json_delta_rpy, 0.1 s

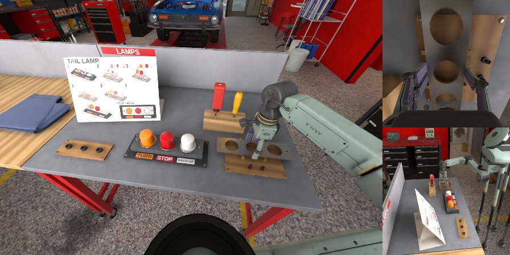R 633 -192 33, 0 0 -100, -100 1 0, 80. Base. Head 8 45. Camera 237 11 510, 70 9 -71, 13 -99 0

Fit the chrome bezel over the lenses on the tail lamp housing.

{"arm": {"position": {"x": 0.0, "y": 0.0, "z": 3.0}, "grip": 0.55}}
